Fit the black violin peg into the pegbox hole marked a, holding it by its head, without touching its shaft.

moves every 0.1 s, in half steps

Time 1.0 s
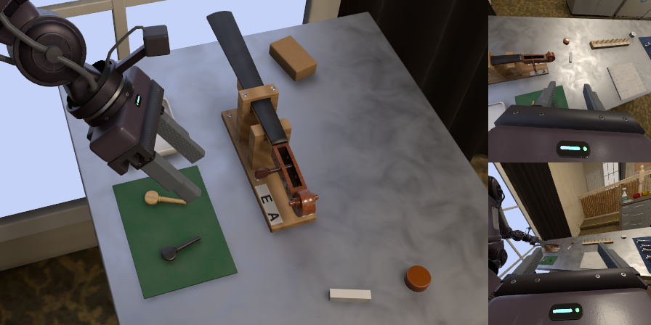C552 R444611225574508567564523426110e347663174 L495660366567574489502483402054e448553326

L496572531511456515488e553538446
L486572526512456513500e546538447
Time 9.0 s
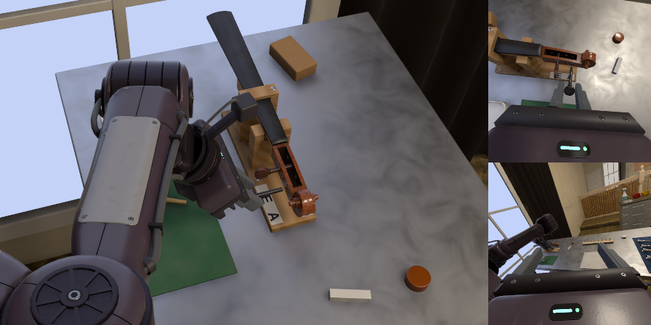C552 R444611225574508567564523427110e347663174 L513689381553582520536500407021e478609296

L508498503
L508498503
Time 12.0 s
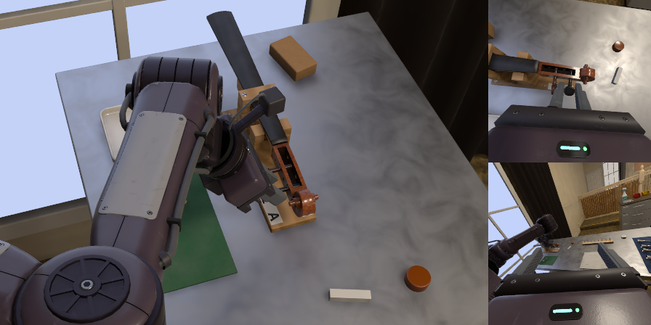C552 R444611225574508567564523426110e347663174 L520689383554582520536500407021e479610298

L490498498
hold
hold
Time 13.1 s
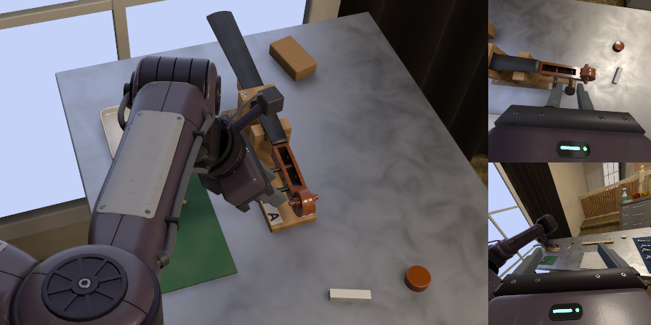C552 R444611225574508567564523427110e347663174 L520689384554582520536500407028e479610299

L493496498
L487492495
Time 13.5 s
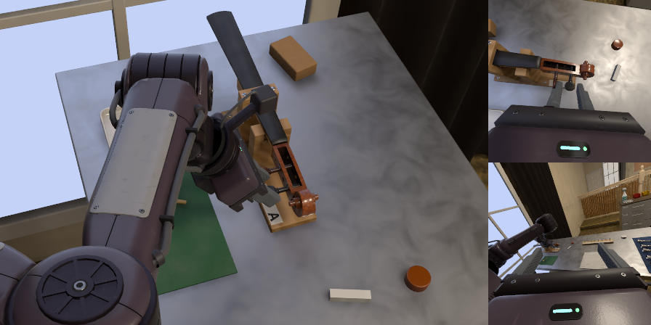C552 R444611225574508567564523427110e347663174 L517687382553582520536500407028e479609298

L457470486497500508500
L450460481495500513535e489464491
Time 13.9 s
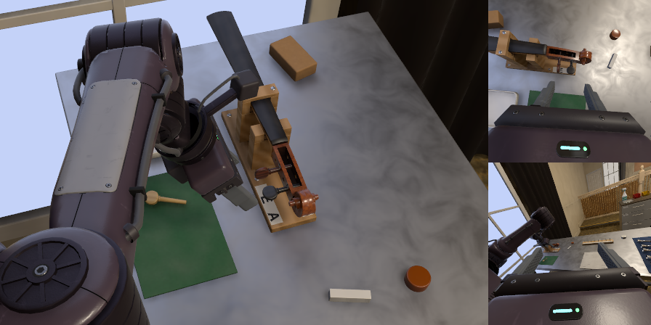C552 R444611225574508567564523427110e347663174 L507678379545588518536500407065e476600296

L465464489494500514500e480438502
L478476493495500510500e486462499
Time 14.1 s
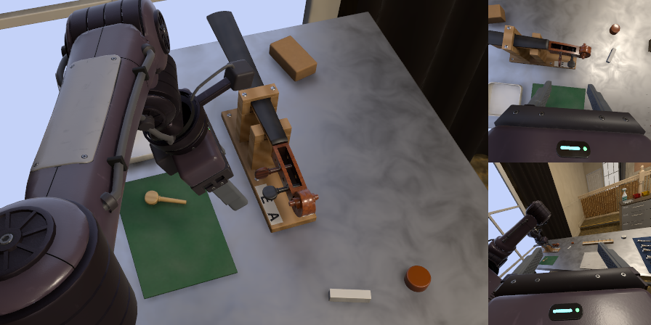C552 R444611225574508567564523427110e347663174 L503675378541590516536500407071e474593297

L489490497e493484498
Le497496497
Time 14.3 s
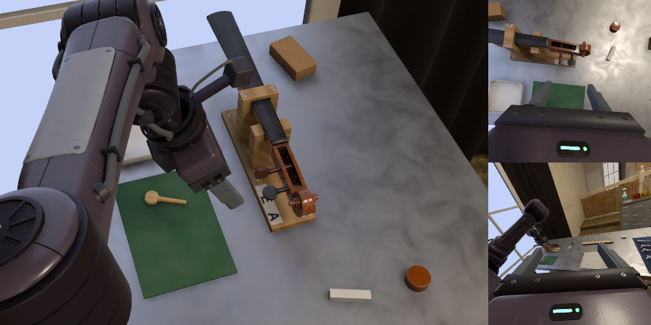C552 R444611225574508567564523427110e347663174 L503674377540591515536500407071e473591297

L499498501
hold
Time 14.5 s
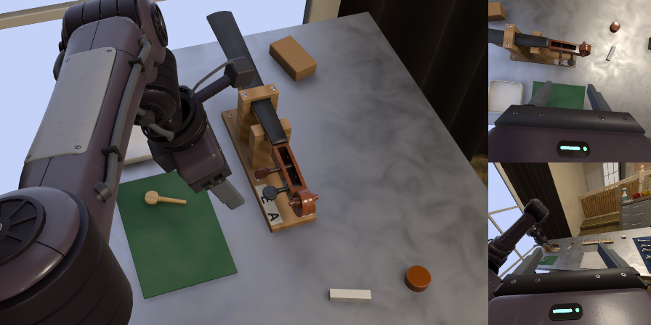C552 R444611225574508567564523427110e347663174 L503674377540591515536500407071e473591297

hold
hold
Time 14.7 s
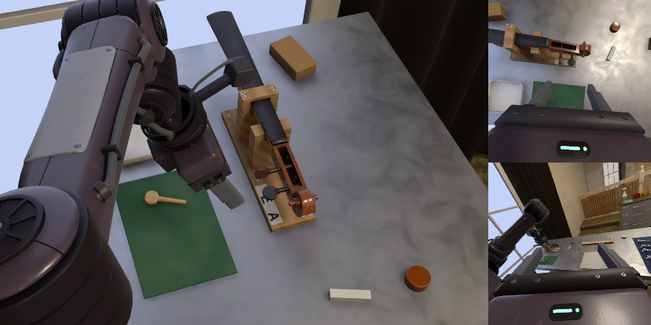C552 R444611225574508567564523427110e347663174 L503674377540591515536500407071e473591297

hold
hold
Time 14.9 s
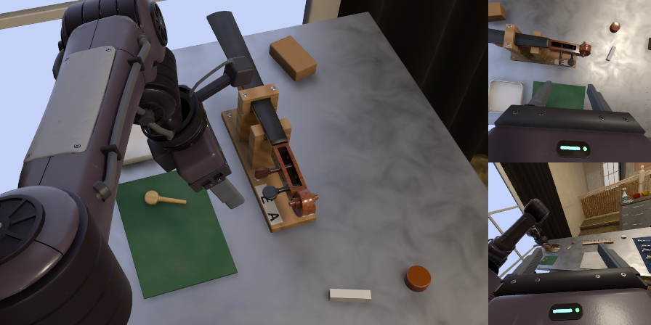C552 R444611225574508567564523427110e347663174 L503674377540591515536500407071e473591297

hold
hold
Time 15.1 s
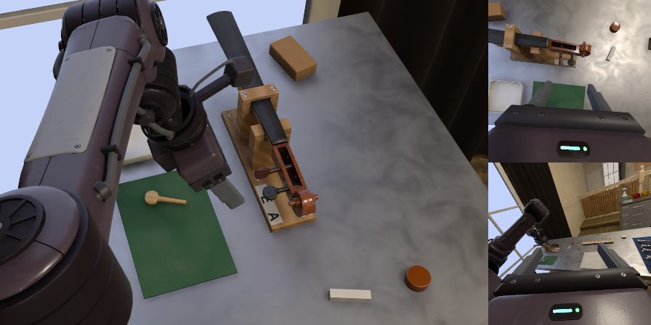C552 R444611225574508567564523427110e347663174 L503674377540591515536500407071e473591297

hold
hold
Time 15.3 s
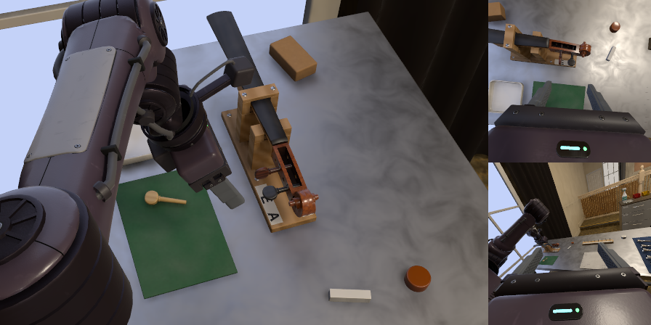C552 R444611225574508567564523427110e347663174 L503674377540591515536500407071e473591297

done
